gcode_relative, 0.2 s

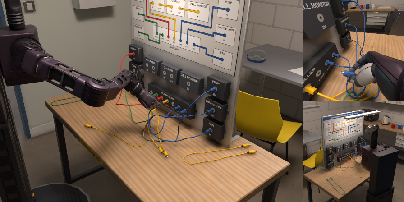R 588 -217 936, 59 29 -76, 26 -95 -17, 2, tips 12 30 104, 14 51 105, 6 38 53, -9 36 47, -18 35 43. Base. Camera 105 -1334 1568, 34 83 -45, 93 -38 0

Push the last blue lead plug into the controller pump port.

G91 G1 X27.6 Y16.4 Z-20.2 A-5.6 B-1.3 C0.2 S0.0
M100 (thumb) 0.5 1.7 -1.1
M100 (index) 0.6 -3.1 -2.0
